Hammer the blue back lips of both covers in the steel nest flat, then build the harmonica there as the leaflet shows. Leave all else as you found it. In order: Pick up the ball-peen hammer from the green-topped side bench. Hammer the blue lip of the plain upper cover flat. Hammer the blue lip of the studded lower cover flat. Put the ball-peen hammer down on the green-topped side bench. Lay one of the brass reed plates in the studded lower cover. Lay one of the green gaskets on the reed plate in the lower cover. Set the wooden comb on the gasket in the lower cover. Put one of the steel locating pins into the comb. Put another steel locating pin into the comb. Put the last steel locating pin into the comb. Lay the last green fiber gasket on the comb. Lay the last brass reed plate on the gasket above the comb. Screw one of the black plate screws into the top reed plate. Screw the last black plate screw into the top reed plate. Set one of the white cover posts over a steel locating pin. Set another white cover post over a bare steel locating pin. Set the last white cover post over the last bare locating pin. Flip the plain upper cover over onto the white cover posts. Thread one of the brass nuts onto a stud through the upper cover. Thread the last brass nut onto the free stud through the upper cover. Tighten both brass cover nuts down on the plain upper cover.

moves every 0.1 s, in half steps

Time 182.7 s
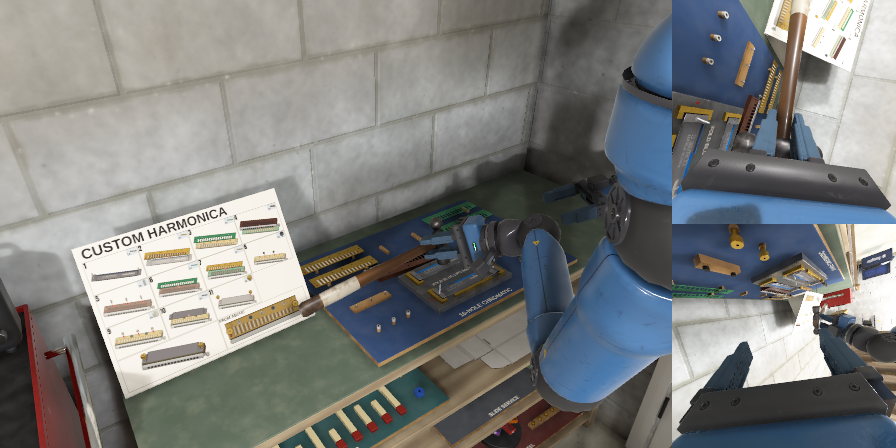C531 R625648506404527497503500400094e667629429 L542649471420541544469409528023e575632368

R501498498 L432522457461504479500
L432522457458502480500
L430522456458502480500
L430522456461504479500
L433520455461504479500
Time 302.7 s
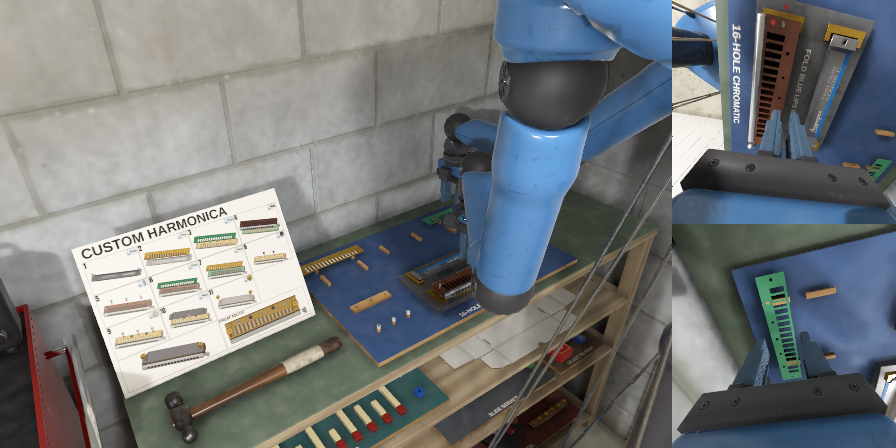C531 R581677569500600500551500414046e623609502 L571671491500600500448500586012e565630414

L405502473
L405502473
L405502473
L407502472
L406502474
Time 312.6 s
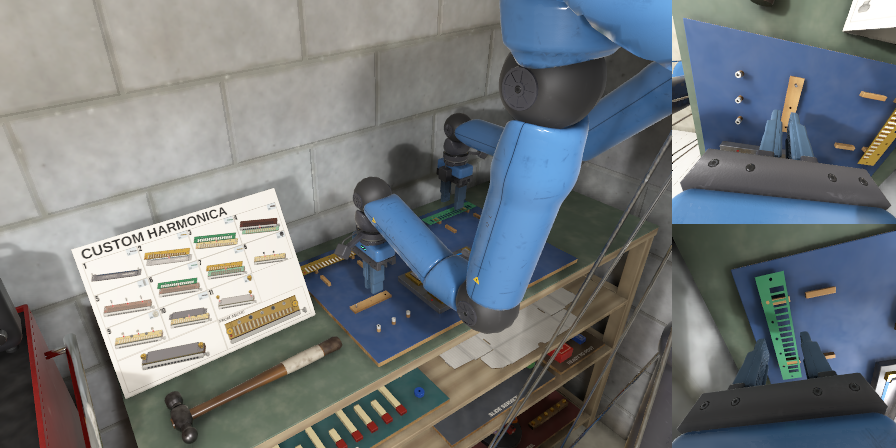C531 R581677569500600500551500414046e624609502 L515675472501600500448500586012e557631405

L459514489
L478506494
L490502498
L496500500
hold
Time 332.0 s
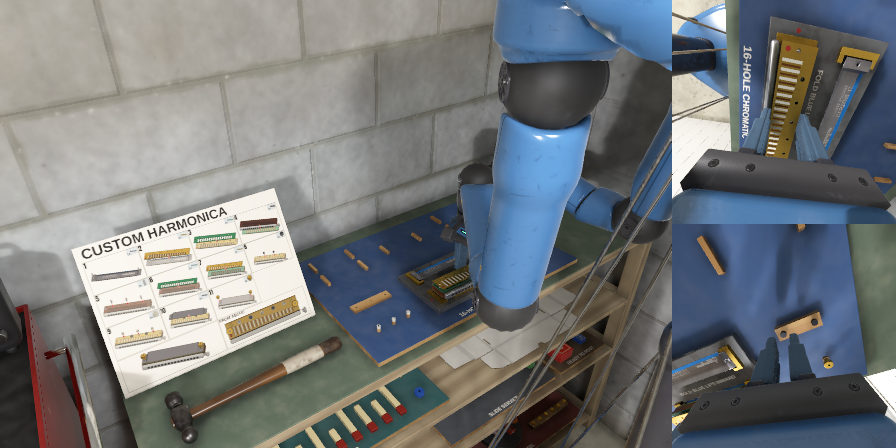C531 R602676526500600500595500531018e648631462 L572675484500600500449500586037e564631406

L500510500
hold
hold
hold
hold
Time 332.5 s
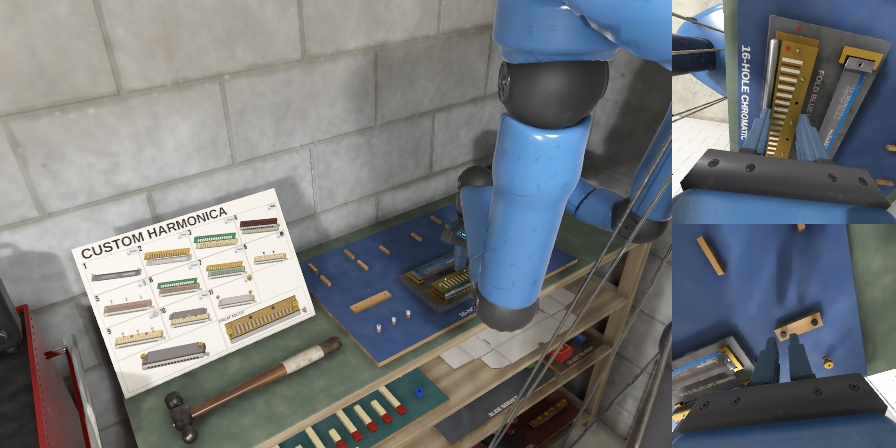C531 R602676526500600500595500531018e648631462 L572676484500600500449500586037e564631405

hold
hold
R498514504 L500500500500500500505
R497528505502498501500
R499528502
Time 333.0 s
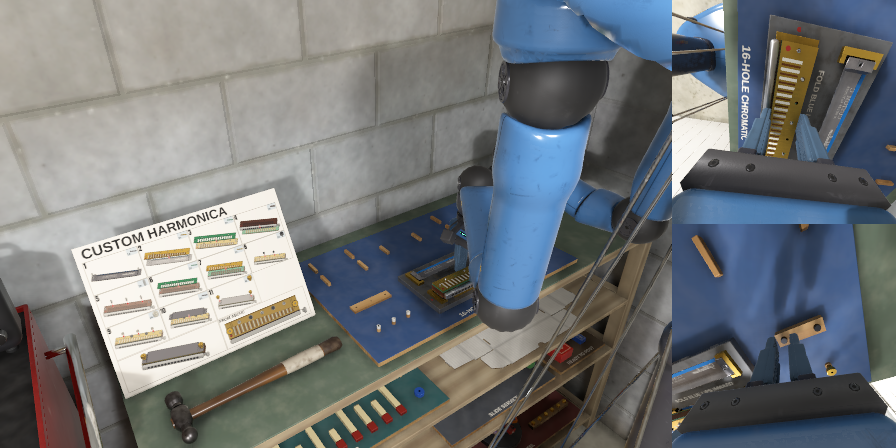C531 R602680527500600500595500532018e648631462 L572676484500600500449500586037e564631405

R500522500500500500500
R500514500
hold
hold
R500498500500500500495 L500500500500500500510
L500500500500500500509
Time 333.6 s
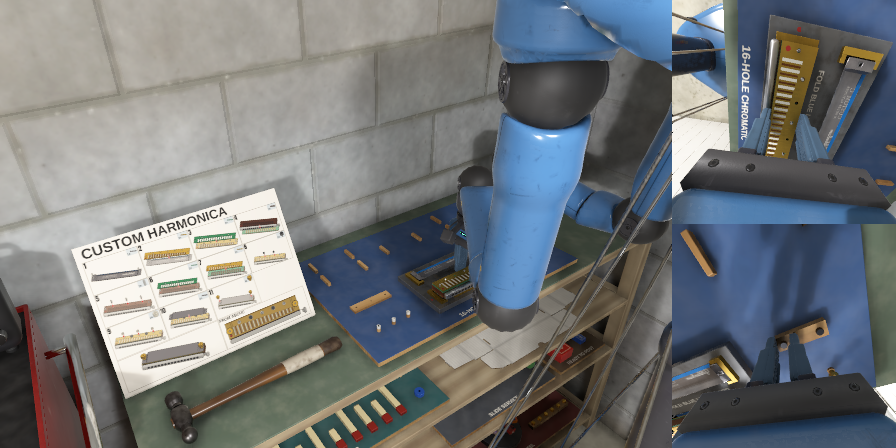C531 R602683527500600500595500532018e648631461 L572676484500600500449500586037e564631405

hold
R500500500500500500496
hold
R500500500500500500497
hold
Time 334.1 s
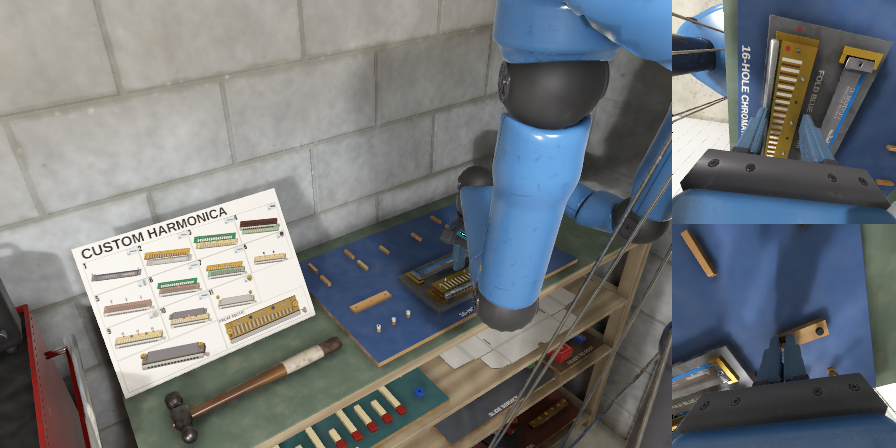C531 R602683527500600500595500532009e648631461 L572676484500600500449500586046e564631405

hold
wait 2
R500488500 L498480499500500500495
R498476499 L492464494
R499460497 L462474478
R493450492500496500500 L430492456500500500495
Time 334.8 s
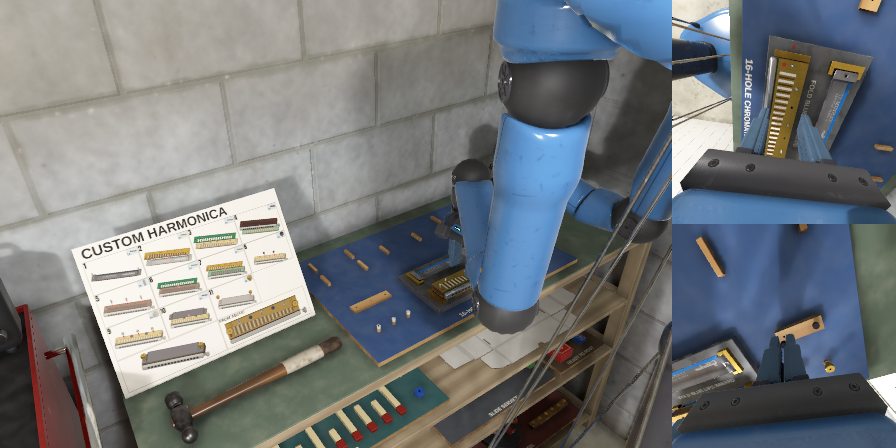C531 R601676526499600500595500532009e648631462 L566671481500600500449500586036e564631404

R473460468500486500500 L415502447
R452476442500478500500 L413502446499500502495
R442488431500474500500 L410502447
R439492427500470500500 L410502447500500500495
R438496424500470500500 L412502447
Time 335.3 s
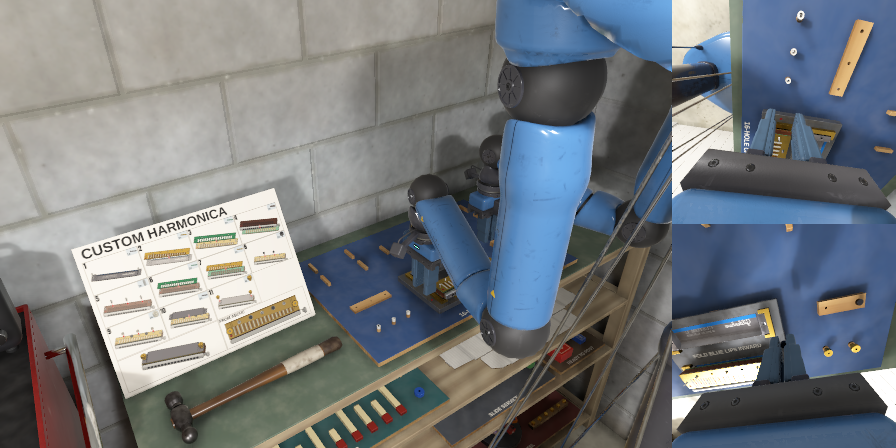C531 R589671512500600501586500551009e647631459 L544672467501600500449500586026e564632392

R437496426498470499500 L412504447499500502495
R437496426498470499500 L412512447
R437496426499470502500 L416520449499498502495
R439496427499472502500 L429522458
R443498433500474500500 L448520469
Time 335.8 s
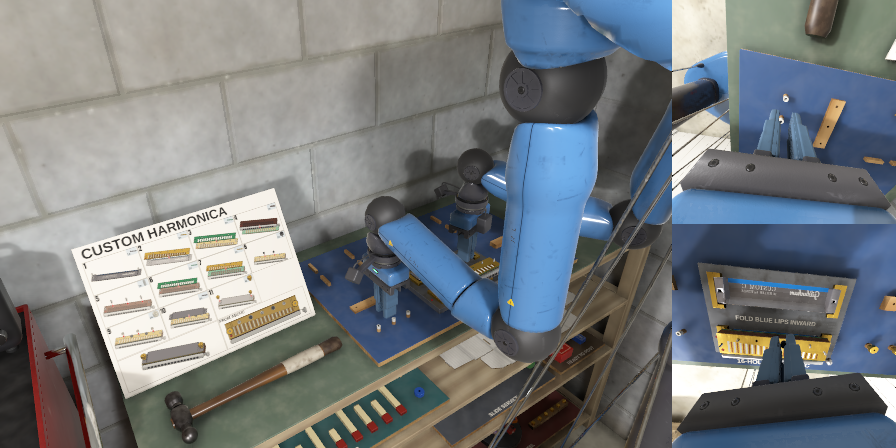C531 R572670491500600501568500573009e642631457 L522676453501600500448500586016e567632390

R459502452500480500500 L474512485
R474504470497488501500 L493504497
R486504482497492501500
R494500490
R497500496 L500500500
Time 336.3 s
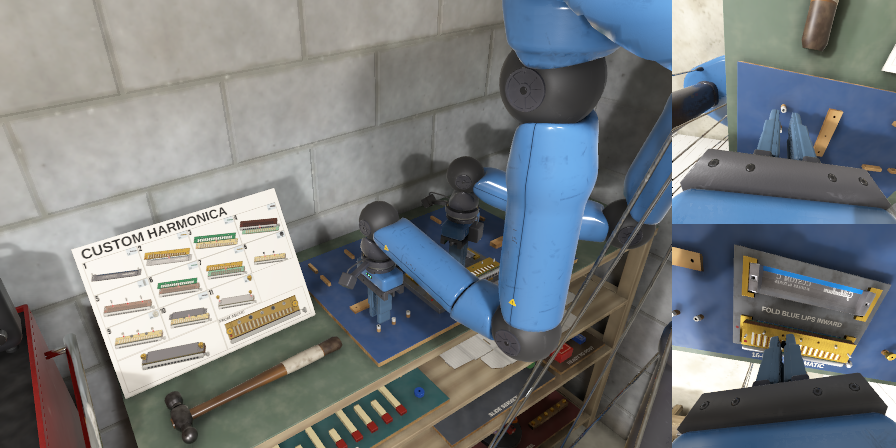C531 R565670482500600500559500581009e638630457 L518677452500600500448500586016e567632390

hold
hold
hold
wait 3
R500500500
R498504499
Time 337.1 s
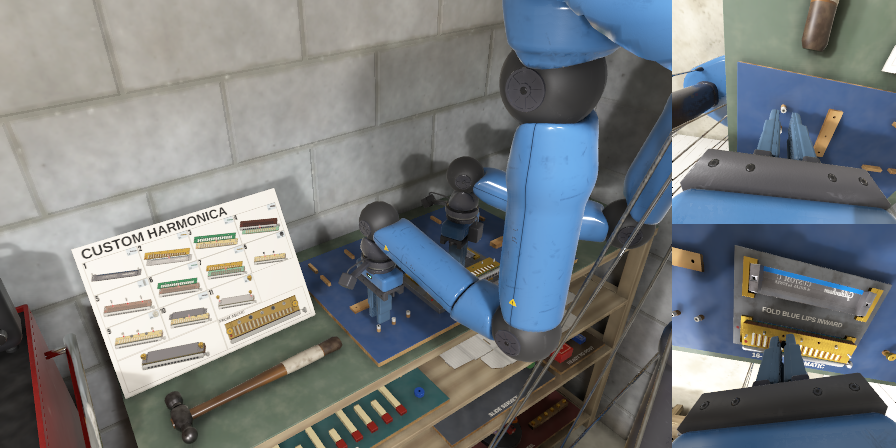C531 R565671483500600500559500581009e638630457 L518677452500600500448500586016e567632390

R497508501
R497508501
R500506500
R500504500
R500506500
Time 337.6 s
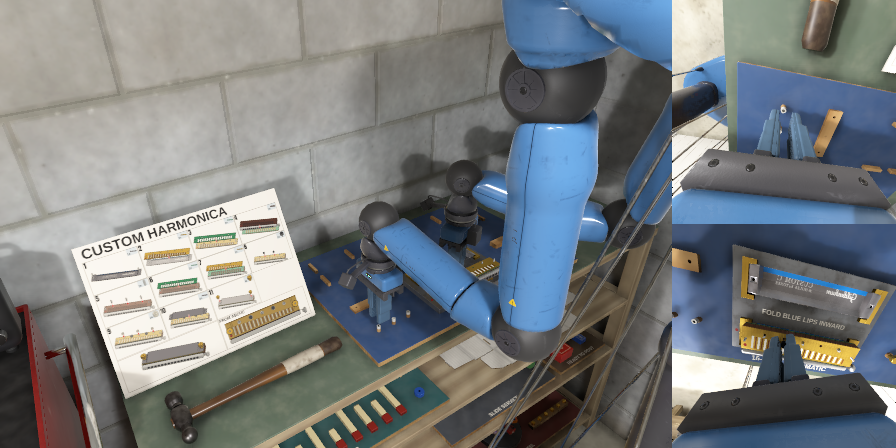C531 R564673483500600500559500581009e638630457 L518677452500600500448500586016e567632390

R500506500
R500506500
R500506500
R500506500
R500506500
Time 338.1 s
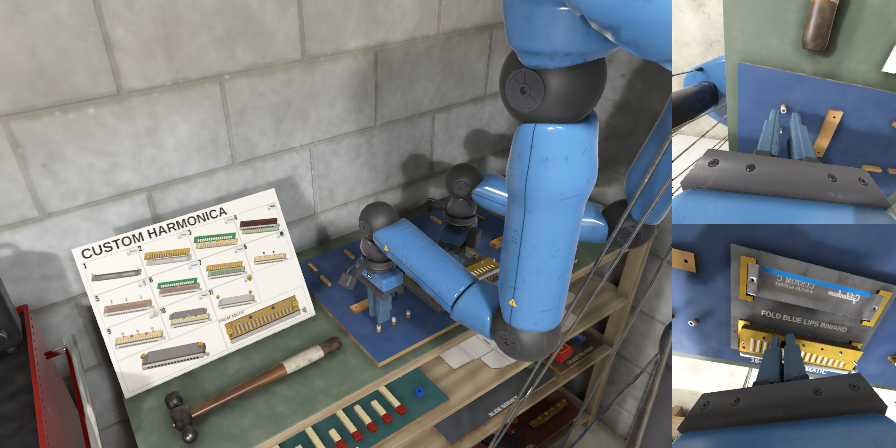C531 R564674483500600500559500581009e639630457 L518677452500600500448500586016e567632390

R500504500
hold
hold
R501490498
R503478499
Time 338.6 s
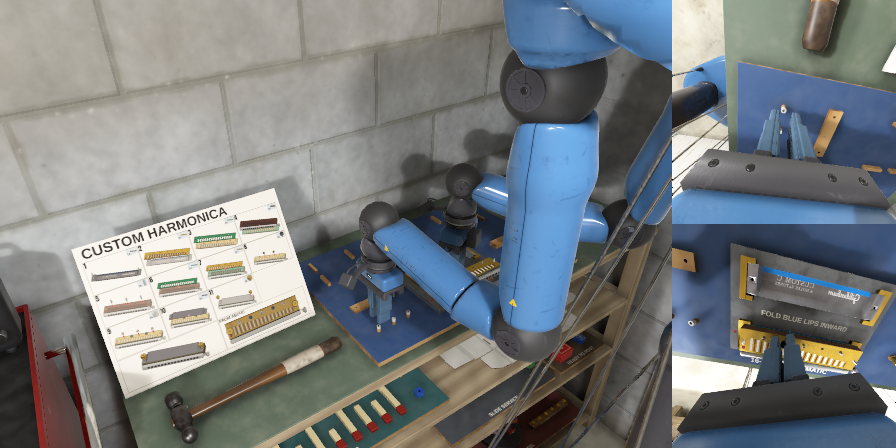C531 R564674483500600500559500581009e639630457 L518677451500600500448500586016e567632390

R500480500
hold
R500498500
hold
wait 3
R500502500
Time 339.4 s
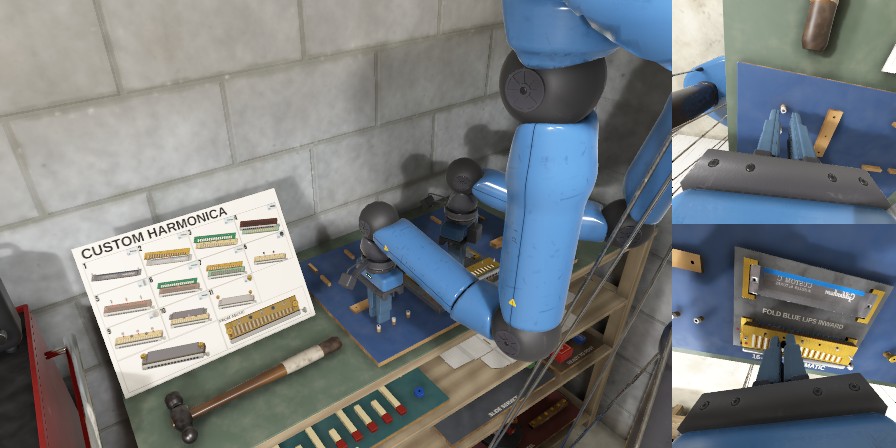C531 R564671483500600500559500581009e638630457 L518677452500600500448500586016e567632390

R500504500
R501504498
R501506498
R500506500
R502506501
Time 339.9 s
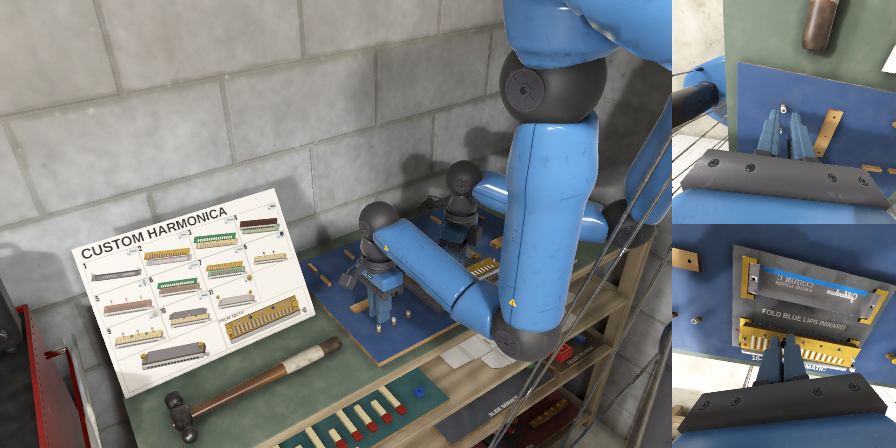C531 R564673483500600500559500581009e638630457 L518677452500600500448500586016e567632390

R502506501
R500506500
R500504500
R500504500
R500506500
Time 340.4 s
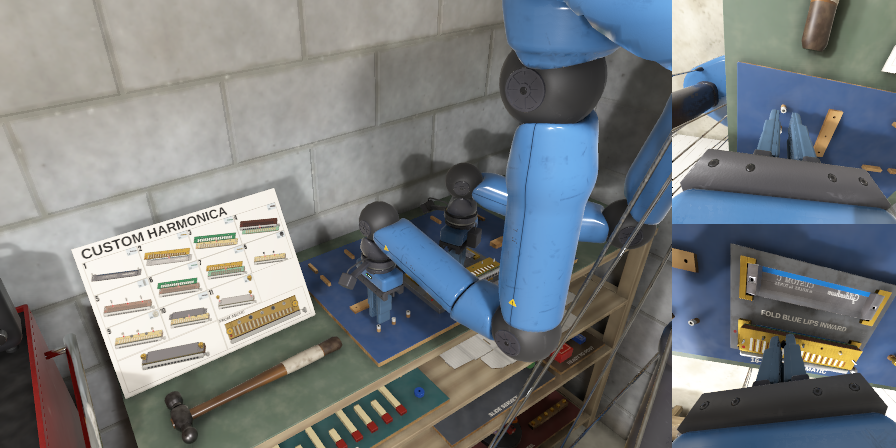C531 R564674483500600500559500581009e639630457 L518677452500600500448500586016e567632390

R501508498
R500506500
R500504500
R500500500
hold
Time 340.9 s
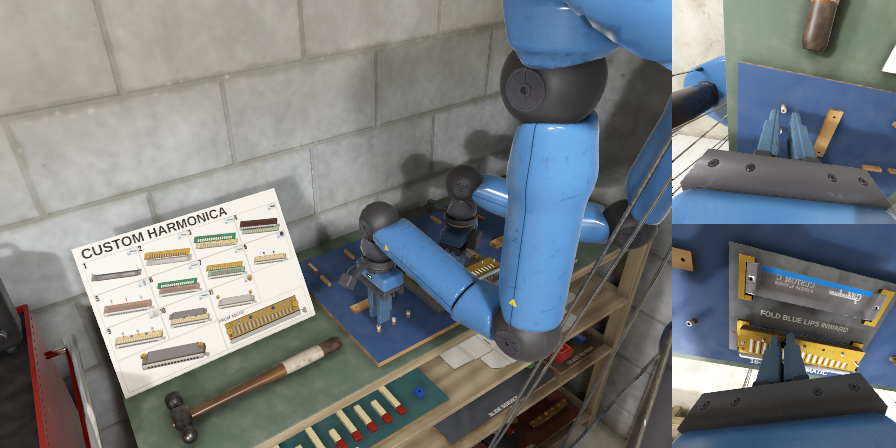C531 R564675483500600500559500581009e639630456 L518677451500600500448500586016e567632390

hold
hold
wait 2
R500500500500512500500
R500500500500544500500
R500502500500572500500
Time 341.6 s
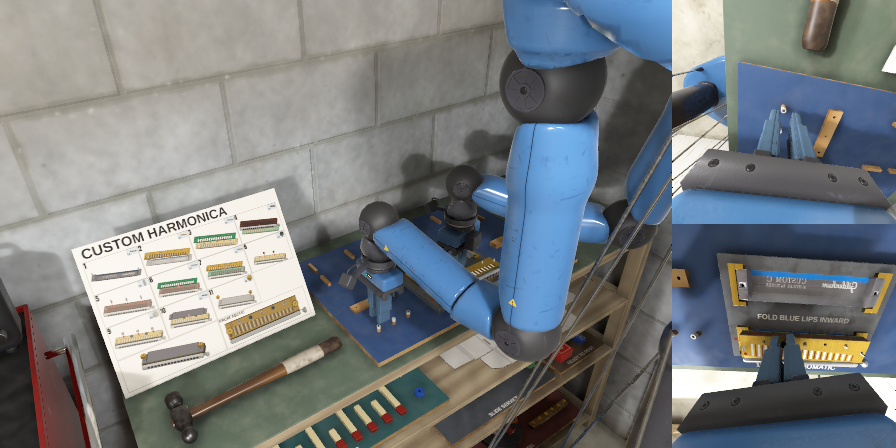C531 R564675483500600500576500565009e639630456 L518677452500600500448500586016e567632390

R500502500500580500500
R500502500500582500500
R500502500500582500500
R500500500500582500500
R500502500500582500500
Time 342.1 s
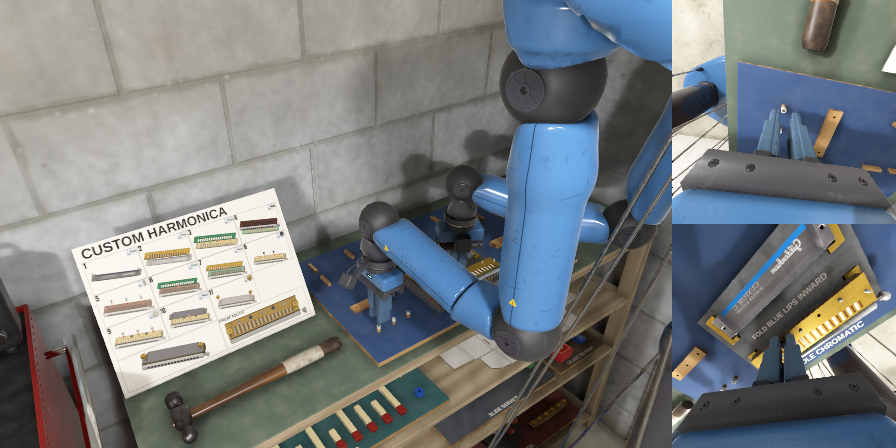C531 R565675483500600500600500493009e639630456 L518677452500600500448500586016e567632390

R500502500500580500500
R500500500500580500500
R500500500500582500500
R498500499500582500500
R498502499500582500500
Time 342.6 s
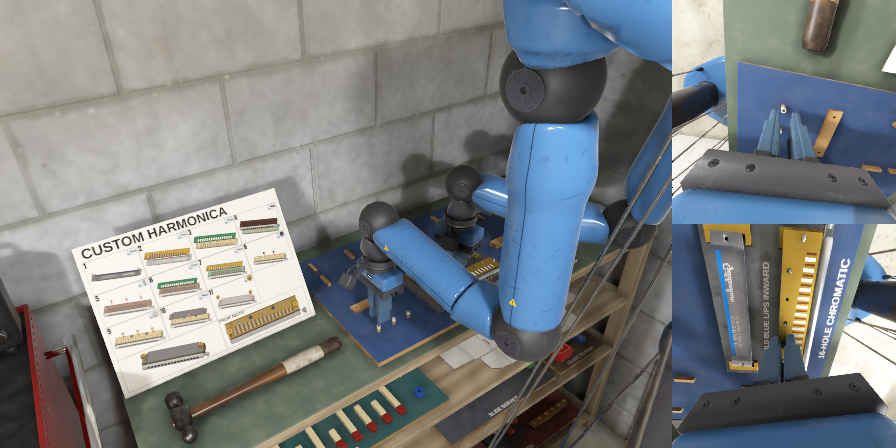C531 R564675483500600500565500424009e639630456 L518677452500600500448500586016e567632390

R500502500500582500500
R500500500500580500500
R500502500500582500500
R499502502500582500500
R499502502499580502500
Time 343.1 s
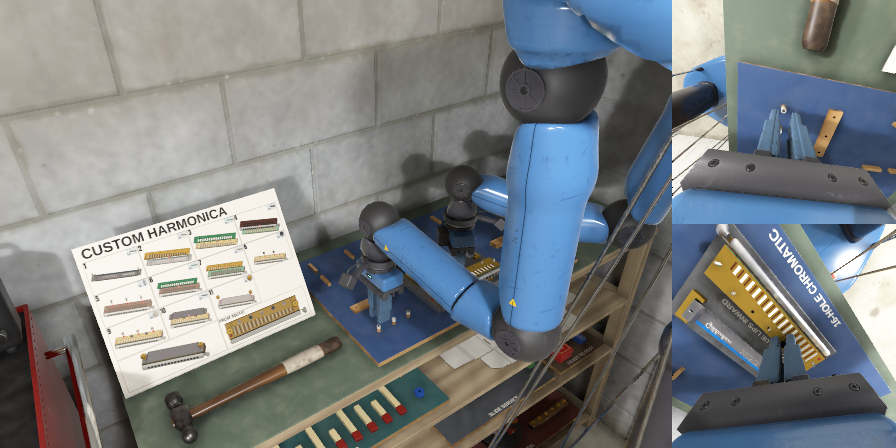C531 R564675483500600500501500400009e639630457 L518677451500600500448500586016e567632390

R500500500500582500500
R500500500500582500500
R500502500500580500500
R500502500500582500500
R500502500500582500500
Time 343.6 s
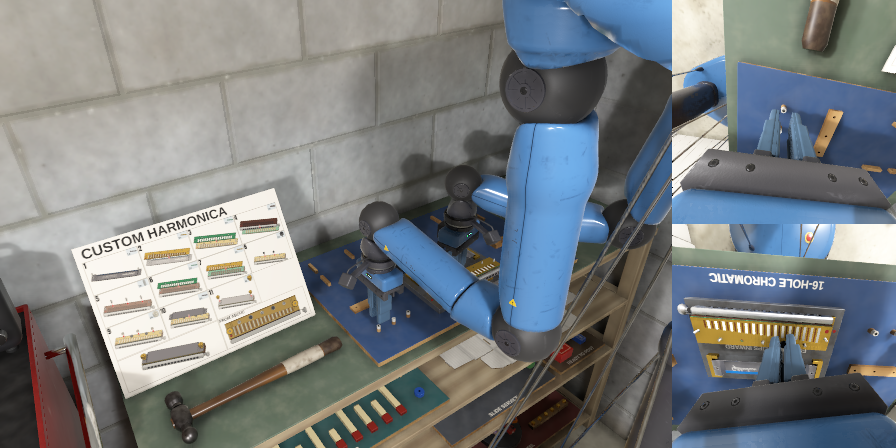C531 R564675482500600500425500434009e639630457 L518677451500600500448500586016e567632390

R499502502500582500500
R499502502500582500500
R500502500500582500500
R500502500500580500500
R502502501500580500500
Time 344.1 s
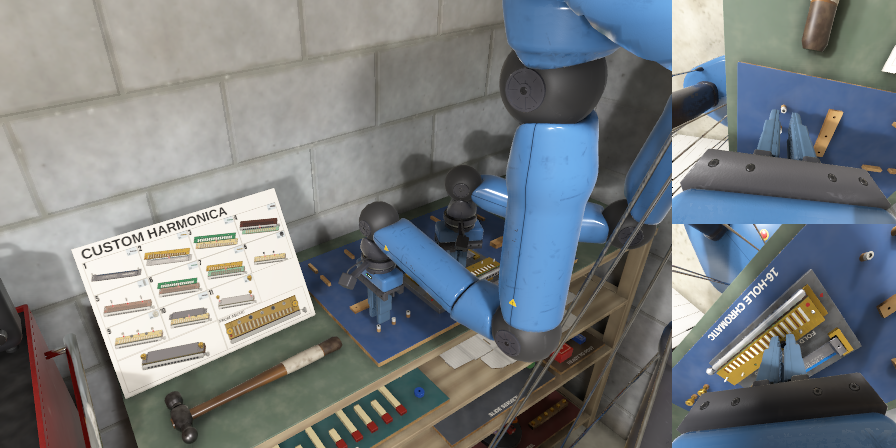C531 R564675482500600500400500506009e639630457 L518677451500600500448500586016e567632390

R502502501500582500500
R502502501500582500500
R500502500500582500500
R500502500500582500500
R502502501500582500500
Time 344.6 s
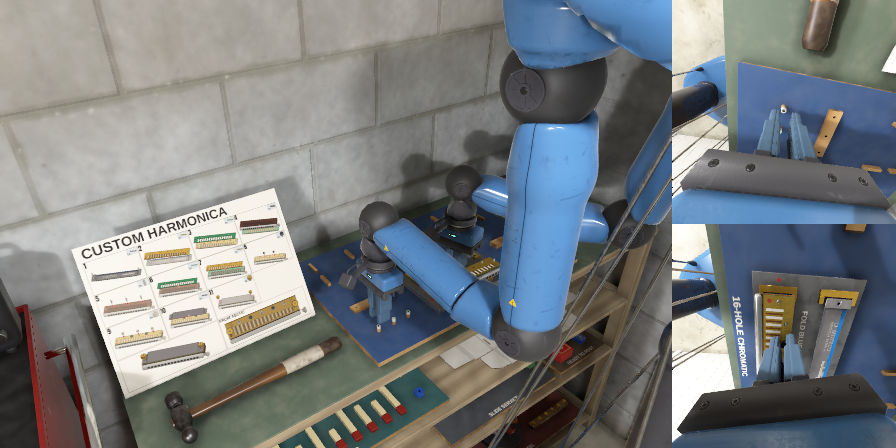C531 R564675483500600500434500575009e639630457 L518677451500600500448500586016e567632390

R502500501500580500500
R500502500500580500500
R500502500500582500500
R500502500500578500500
R500502500500550500500
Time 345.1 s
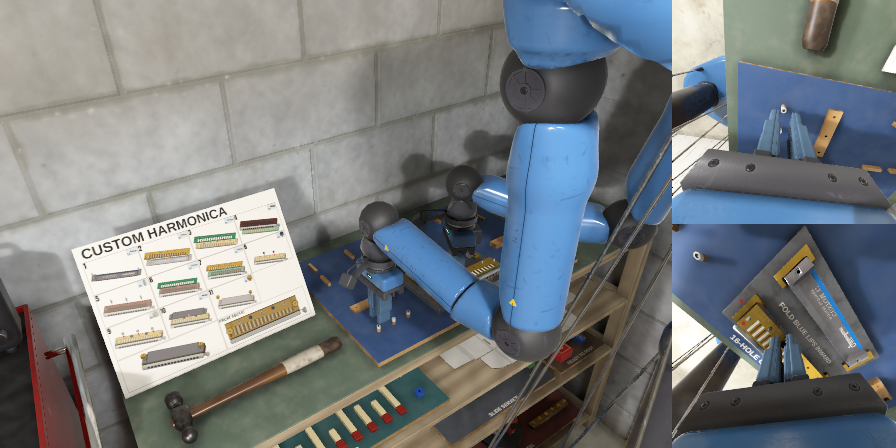C531 R564675483500600500497500600009e639630456 L518677451500600500448500586016e567632390

hold
R500502500500502500500
hold
R500502500500500500506
hold
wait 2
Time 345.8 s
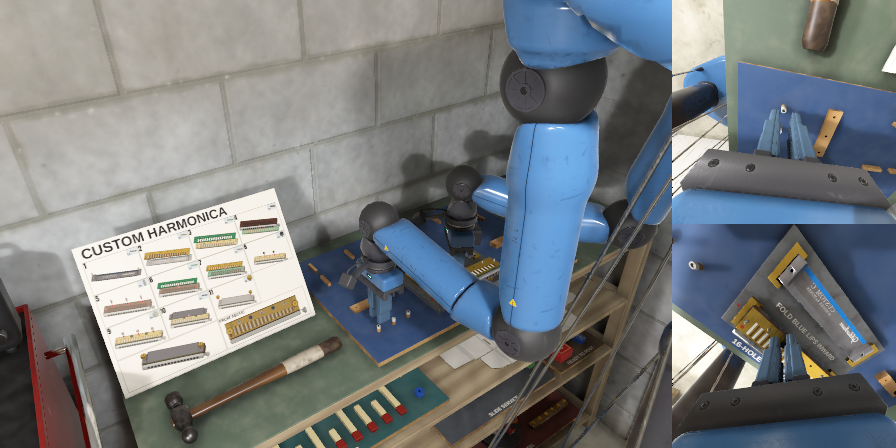C531 R564675483500600500506500600015e639630456 L518677451500600500448500586016e567632390

R500500500500492500500
R500498500500458500500
R501498498500418500500
R501500498500398500500
R500500500500394500500
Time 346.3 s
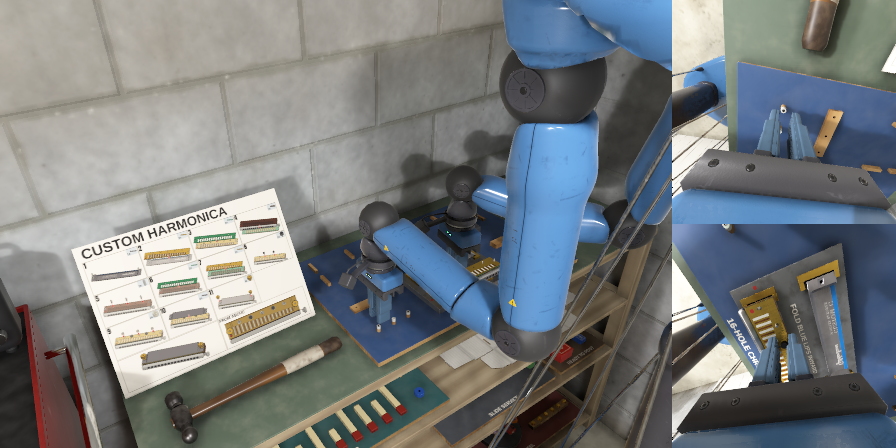C531 R564676483500600500454500589015e639630456 L518677452500600500448500586016e567632390

R500500500500394500500
R500500500500394500500
R500500500500394500500
R500500500500394500500
R500500500500394500500
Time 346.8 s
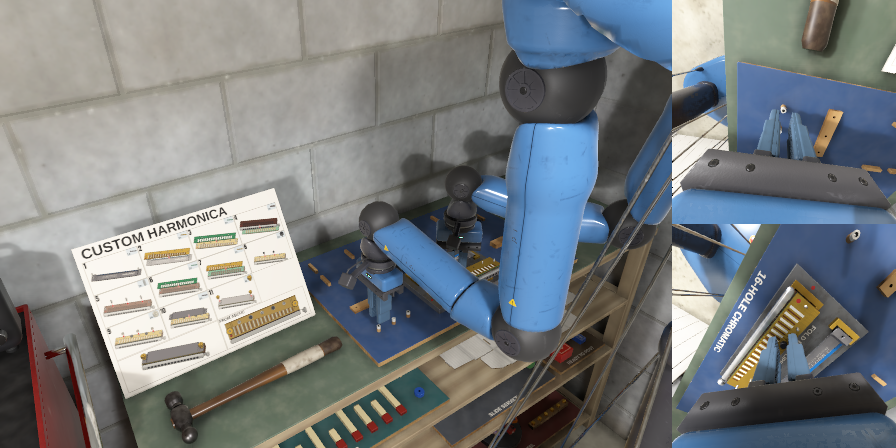C531 R564676483500600500400500508015e639630456 L518677452500600500448500586016e567632390

R500498500500394500500
R500498500500392500500
R500500500500394500500
R500500500500394500500
R500500500500394500500
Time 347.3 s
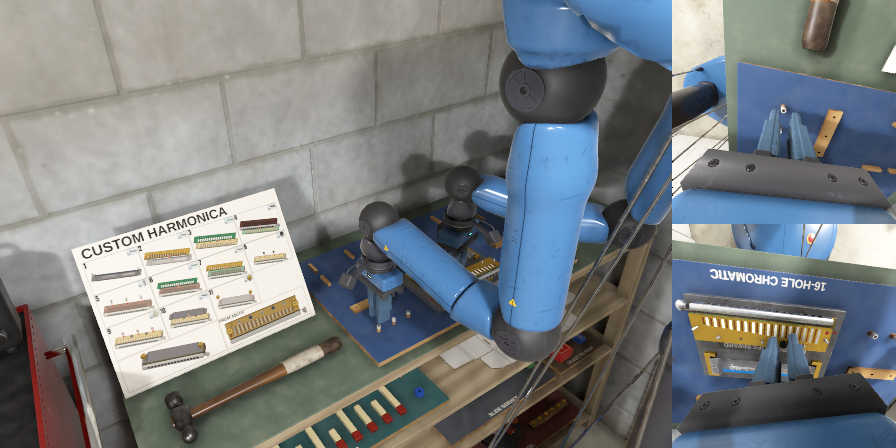C531 R564676483500600500441500419015e639630457 L518677452500600500448500586016e567632390

R500500500500394500500
R500500500500394500500
R500500500500394500500
R500500500500394500500
R500498500500394500500
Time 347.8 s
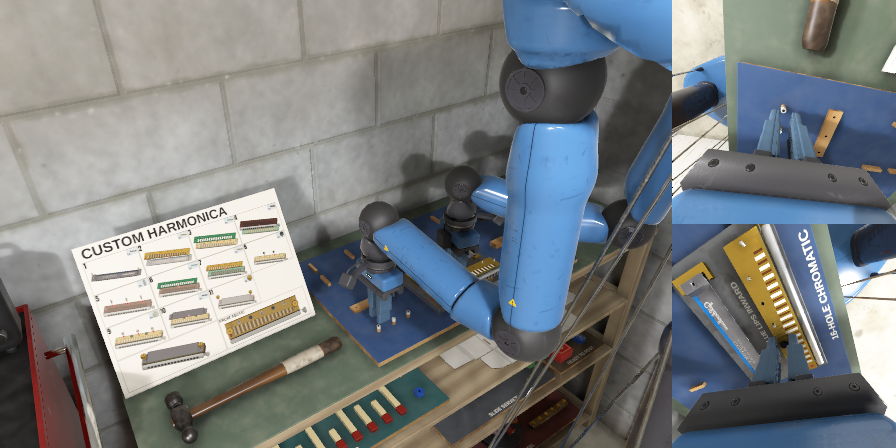C531 R564676483500600500538500407015e639630457 L518677452500600500448500586016e567632390

R500498500500394500500
R500500500500394500500
R501500498500394500500
R501500498500394500500
R502500501500394500500
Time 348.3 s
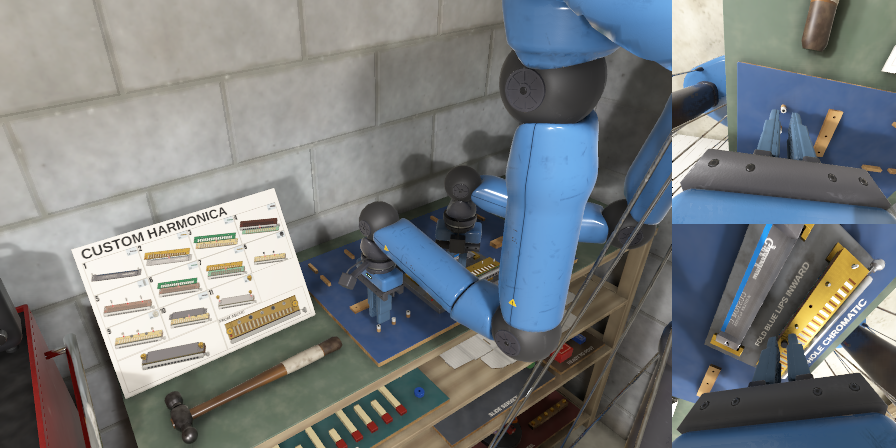C531 R564676483500600500596500473015e639630457 L518677452500600500448500586016e567632390

R502500501500392500500
R500500500500394500500
R500500500499394502500
R500498500499398502500
R500498500500436500500
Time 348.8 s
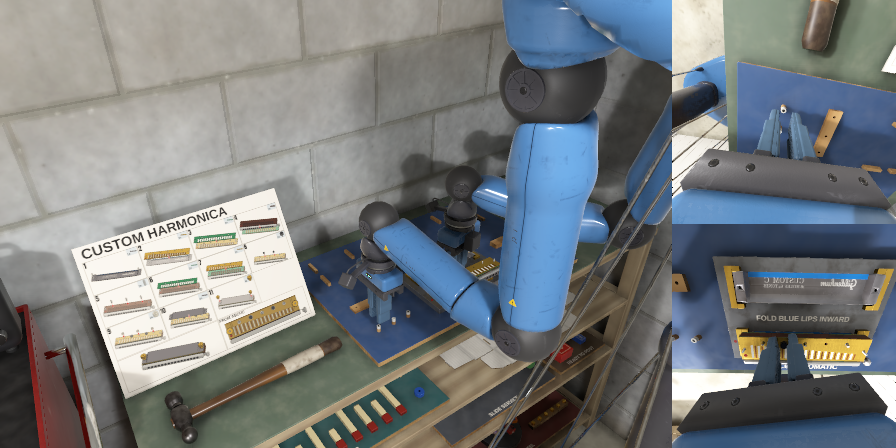C531 R565676483500600500573500568015e639630457 L518677452500600500448500586016e567632390

R500500500500476500500
hold
R500500500500500500495
hold
hold
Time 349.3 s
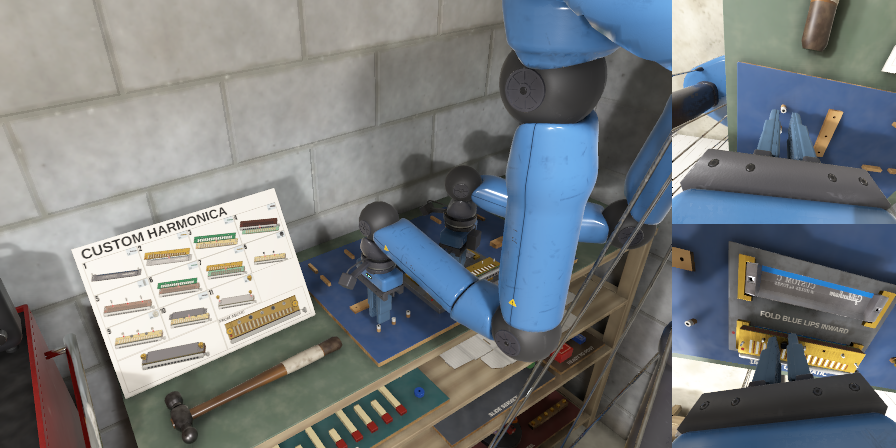C531 R564676483500600500559500581014e639630457 L518677452500600500448500586016e567632390

hold
R501500498500500500497
hold
R500500500500506500500
R500500500500542500500
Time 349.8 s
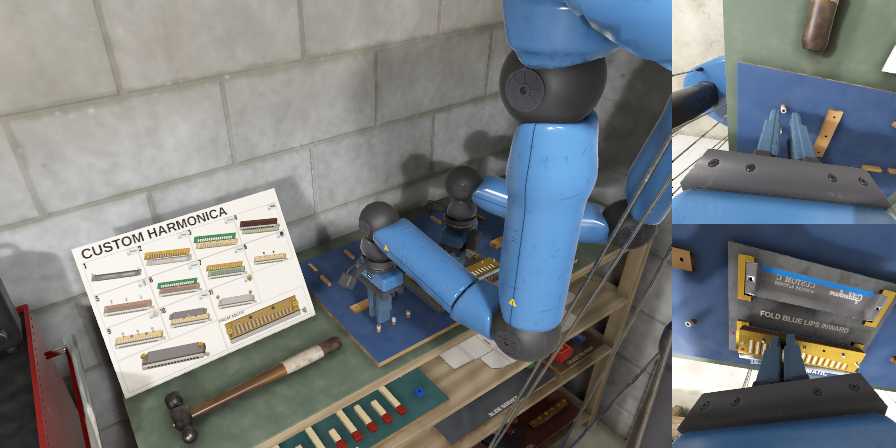C531 R564676483500600500559500581009e639630457 L518677452500600500448500586016e567632390

R500500500500582500500
R500500500500602500500
R500500500500606500500
R500500500500606500500
R500500500500606500500
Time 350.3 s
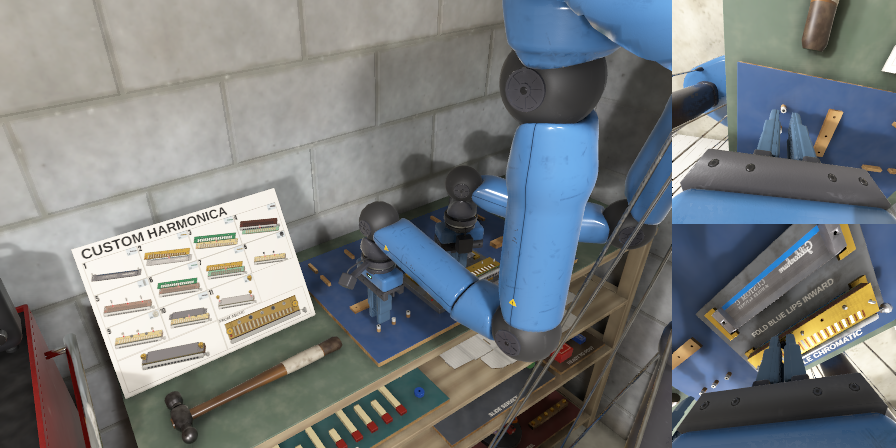C531 R565676483500600500600500501009e639630456 L518677452500600500448500586016e567632390

R500500500500606500500
R500500500500606500500
R500500500500606500500
R500500500500606500500
R500500500500606500500
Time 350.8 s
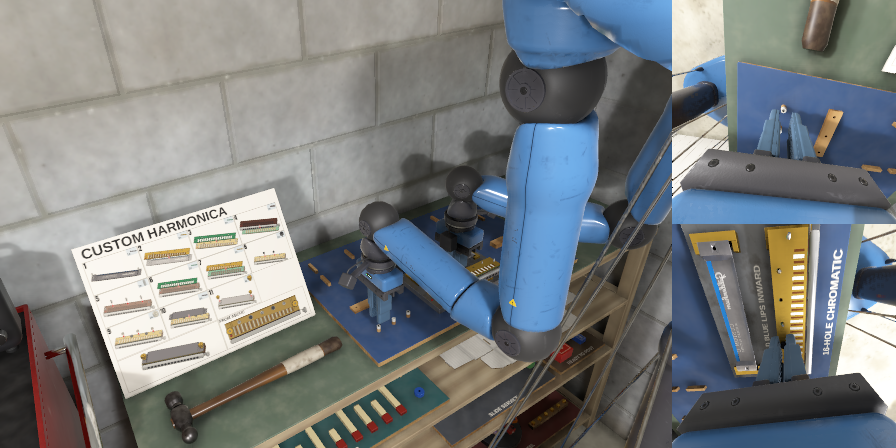C531 R565676483500600500562500421009e639630456 L518677451500600500448500586016e567632390

R500500500500606500500
R500500500500606500500
R500500500500606500500
R500500500500606500500
R500500500500608500500
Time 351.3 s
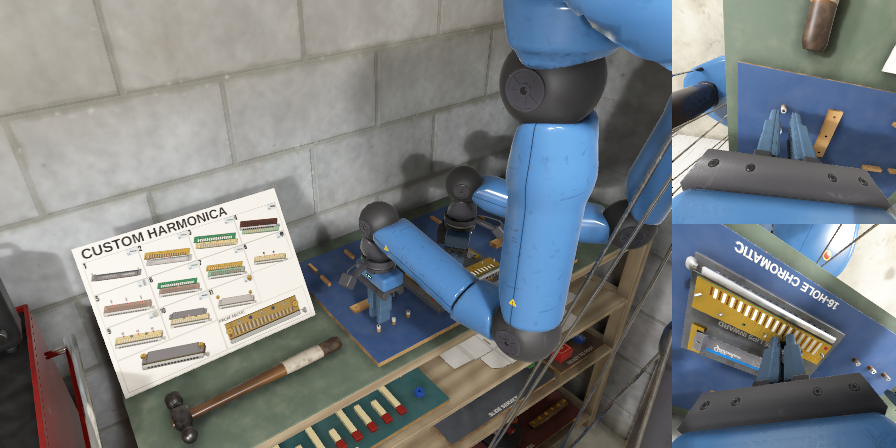C531 R565676483500600500456500410009e639630456 L518677451500600500448500586016e567632390

R500500500500606500500
R500500500500606500500
R500500500500606500500
R499500502500606500500
R499500502500606500500
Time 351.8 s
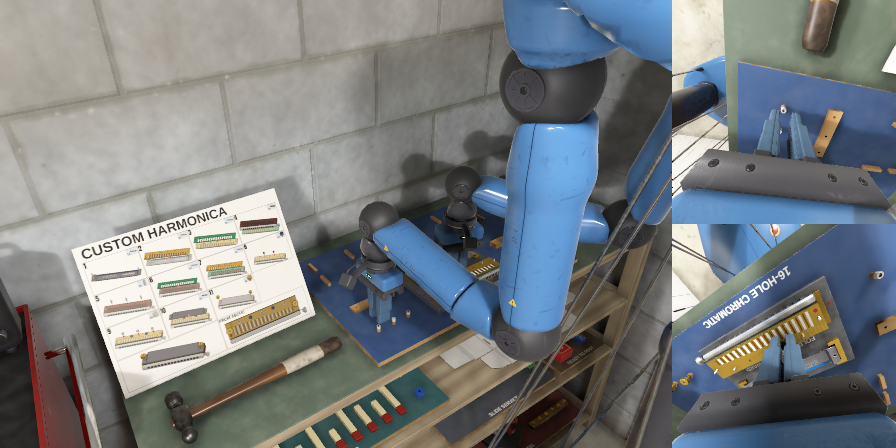C531 R564676483500600500401500490009e639630456 L518677451500600500448500586016e567632390

R500500500500606500500
R500500500500608500500
R500500500500606500500
R502500501500606500500
R502500501500606500500
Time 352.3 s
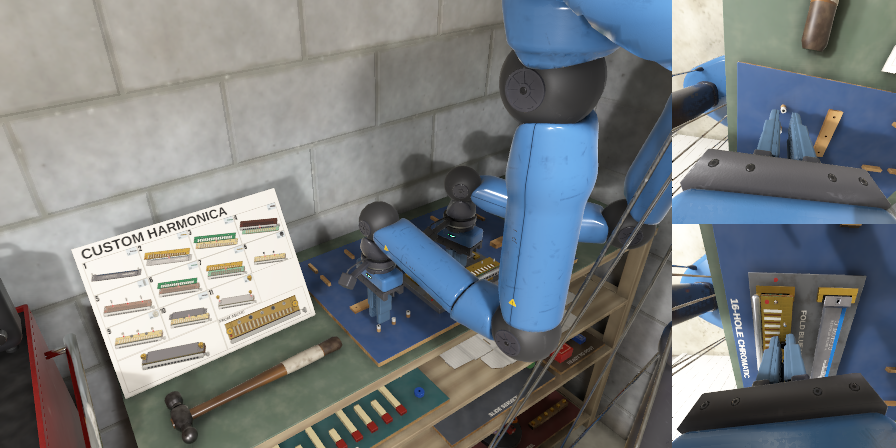C531 R564676483500600500439500579009e639630457 L518677452500600500448500586016e567632390

R500500500500606500500
R501500498500602500500
R501500498500566500500
hold
hold
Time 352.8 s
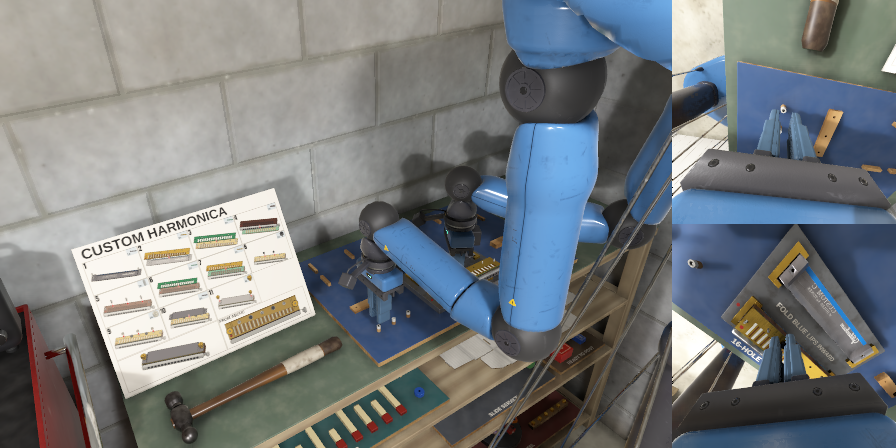C531 R564676483500600500505500600009e639630457 L518677452500600500448500586016e567632390

R500498500500500500500
R500498500500500500506
hold
hold
hold
R500500500500496500500
